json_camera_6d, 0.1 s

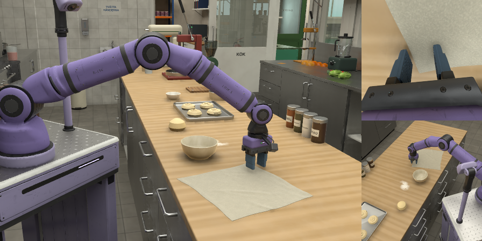R 267 153 1326, -1 96 27, -87 12 -48, 40. Camera 1431, 1 -96 -27
{"arm": {"position": [0.267, 0.153, 1.326], "rotation": [0.494, 0.235, -0.837, -0.870, 0.125, -0.478], "gripper": 0.040}}

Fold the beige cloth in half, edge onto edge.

{"arm": {"position": [0.267, 0.167, 1.329], "rotation": [0.493, 0.234, -0.838, -0.870, 0.125, -0.477], "gripper": 0.040}}
